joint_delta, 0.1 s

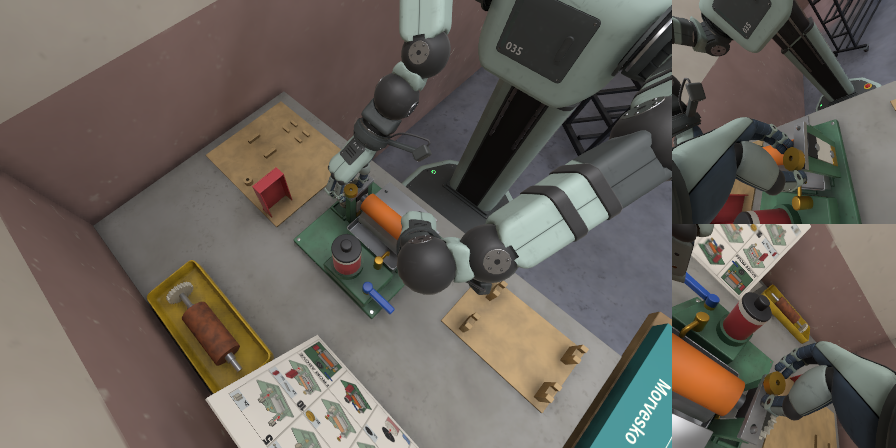R joints 138 -1 34 106 40 1 18, 543 -81 147, 0 -1 -100, 98 -18 0, 33, tips 12 16 104, 20 62 106, 5 62 105, -8 36 48. L joints 110 6 27 49 -22 -90 -110, 540 88 148, 0 -1 -100, 80 60 0, 33, tips 12 -16 105, 20 -61 106, 6 -63 106, -8 -35 49. Torso joints 696. Base. Camera 779 166 715, -26 -34 -90, -72 69 -5

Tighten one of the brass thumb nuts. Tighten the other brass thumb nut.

R506604447528305529172503t500499500i500502500m500502500r500498506 L586574492686560727644504t501501500i500497500m500499500r500502505 B500500500
